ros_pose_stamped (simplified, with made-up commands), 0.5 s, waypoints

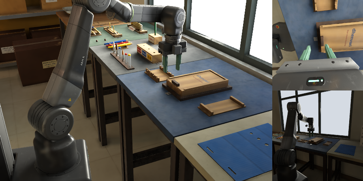R 568 226 121, -1 0 -100, 98 17 -1, 50. Base. Camera 158 -925 617, 19 88 -44, 97 -22 -2
pose: {position: {x: 0.5684, y: 0.2258, z: 0.1211}, orientation: {x: -0.643, y: -0.766, z: 0.002, w: 0.004}}
gripper: {position: 0.0502}
base: {forward: 0.0000, left: 0.0000, turn_left: 0.000}

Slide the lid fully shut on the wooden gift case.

pose: {position: {x: 0.5227, y: 0.2176, z: 0.1534}, orientation: {x: -0.642, y: -0.767, z: 0.002, w: 0.003}}
base: {forward: 0.0000, left: 0.0001, turn_left: 0.000}
